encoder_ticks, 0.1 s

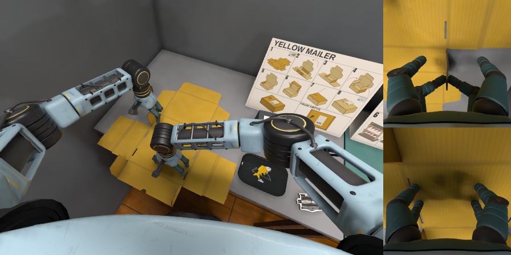R joints 62 -6 -106 75 64 -72 19, 336 108 815, 1 0 -100, 33 94 0, 100, tips 19 -58 131, 19 58 131, -19 58 131, -19 -58 131. L joints 55 36 -69 75 64 -82 -73, 525 223 867, -1 -1 -100, 31 95 -1, 93, tips 18 63 131, 19 -46 131, -19 -7 121, -19 7 121. Torso joints 784. Base. Head 6 59. Camera 120 8 1469, 51 5 -86, 10 -99 0
2753,1976,846,2903,2781,1224,2261,100,19,-58,131,19,58,131,-19,58,131,-19,-58,131,2669,2463,1267,2906,2776,1112,1222,93,18,63,131,19,-46,131,-19,-7,121,-19,7,121,784,0,0,2048,2113,2720

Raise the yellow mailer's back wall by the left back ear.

2739,1974,838,2883,2775,1242,2251,98,19,-57,131,19,58,131,-19,58,131,-19,-57,132,2660,2495,1270,2957,2780,1105,1239,93,18,63,131,19,-45,131,-19,1,117,-19,-1,117,784,0,0,2048,2115,2719
